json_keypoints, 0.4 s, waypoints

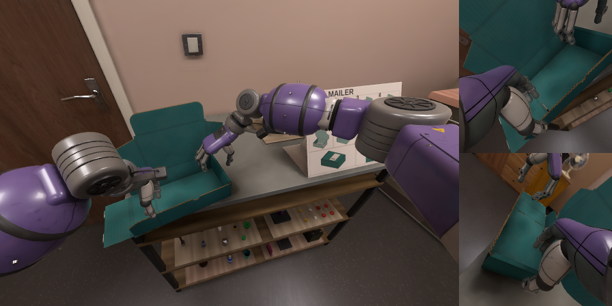R 569 -80 925, 8 2 -100, -6 100 1, 63, tips 15 9 124, 21 86 125, 4 87 125, -13 85 122. L 457 102 940, -15 -1 -99, -99 0 15, 46, tips 15 -16 124, 21 -78 125, 4 -77 125, -12 -78 122. Base. Head -14 40. Camera 173 -21 1311, 74 -19 -64, -25 -97 0
{"right": {"points": [559.4, -82.4, 1044.6, 571.3, -121.7, 924.5, 566.5, -39.0, 925.5], "thumb": [14.6, 8.9, 123.9], "index": [21.0, 86.4, 125.2], "middle": [3.8, 87.0, 125.0], "ring": [-12.7, 85.0, 121.7]}, "left": {"points": [474.6, 103.5, 1058.6, 423.9, 102.6, 944.9, 489.2, 102.4, 935.0], "thumb": [14.6, -16.4, 124.1], "index": [21.0, -77.6, 125.4], "middle": [4.1, -77.5, 125.1], "ring": [-12.4, -77.9, 121.6]}, "base": [0.0, 0.0, 0.000], "head": [-0.250, 0.698]}

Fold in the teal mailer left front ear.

{"right": {"points": [557.0, -67.8, 1047.2, 553.9, -107.0, 926.6, 572.8, -27.0, 928.1], "thumb": [14.7, 8.8, 124.2], "index": [20.8, 85.1, 125.2], "middle": [3.8, 85.8, 125.0], "ring": [-12.9, 85.4, 121.6]}, "left": {"points": [472.5, 148.3, 1006.5, 415.5, 146.8, 895.8, 480.3, 147.4, 882.2], "thumb": [14.7, -16.3, 124.2], "index": [21.0, -77.2, 125.3], "middle": [4.2, -77.6, 125.0], "ring": [-12.4, -78.0, 121.6]}, "base": [0.0, -0.1, 0.000]}
